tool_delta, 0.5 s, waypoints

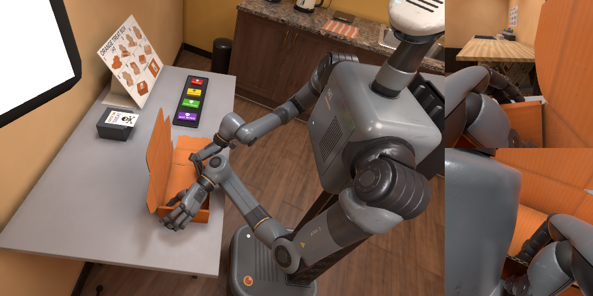R 39 780 582, 16 90 -40, -99 16 -3, 0, tips 17 27 122, 23 40 121, 6 41 120, -12 44 118. L -83 753 403, -73 66 -18, 2 28 96, 54, tips 16 -10 124, 27 -81 125, 6 -81 125, -16 -81 121. Base. Camera 804, 9 73 68, 99 -12 0

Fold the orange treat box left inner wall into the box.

R494500514502500501500t504533487i499487493m500497499r500500500 L494501513504502504497t501496499i500500500m500500500r500500500 B500500500
